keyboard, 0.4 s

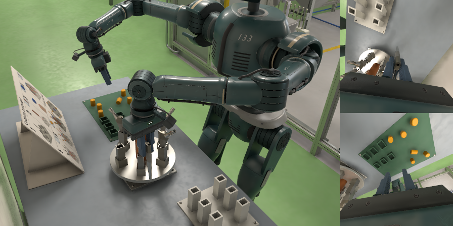R -248 713 1259, 29 96 5, -18 1 98, 32. L -60 642 740, 1 100 -1, -78 1 -63, 16. Base. Camera 895, 1 57 82, 100 -1 0

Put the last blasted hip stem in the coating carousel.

L> a31 r5 w24 q16 x16
